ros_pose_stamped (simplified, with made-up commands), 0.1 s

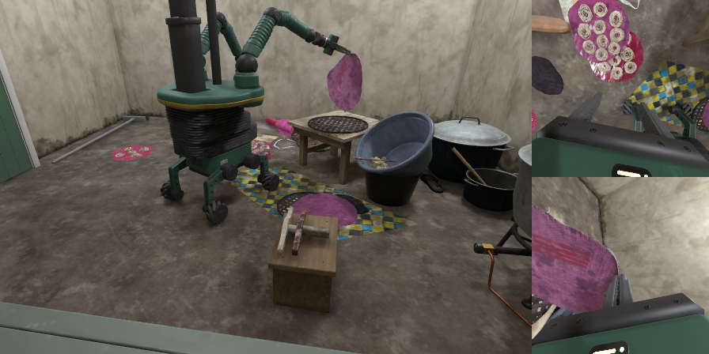R 748 -406 797, 67 -64 -37, 28 -25 93, 2. L 476 263 492, -7 1 -100, -17 -98 0, 79. Base. Camera -1202 -1369 972, 69 58 -43, 64 -77 -2
right_pose: {position: {x: 0.7483, y: -0.4056, z: 0.7971}, orientation: {x: 0.761, y: 0.328, z: 0.217, w: 0.515}}
right_gripper: {position: 0.0016}
left_pose: {position: {x: 0.4756, y: 0.2633, z: 0.4916}, orientation: {x: -0.996, y: 0.087, z: 0.034, w: 0.002}}
left_gripper: {position: 0.0792}
base: {forward: 0.0000, left: 0.0000, turn_left: 0.000}

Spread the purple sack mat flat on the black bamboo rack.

right_pose: {position: {x: 0.7906, y: -0.4188, z: 0.7658}, orientation: {x: 0.747, y: 0.348, z: 0.238, w: 0.514}}
right_gripper: {position: 0.0000}
left_pose: {position: {x: 0.4752, y: 0.2633, z: 0.4920}, orientation: {x: -0.996, y: 0.087, z: 0.035, w: 0.003}}
base: {forward: 0.0001, left: -0.0001, turn_left: 0.001}
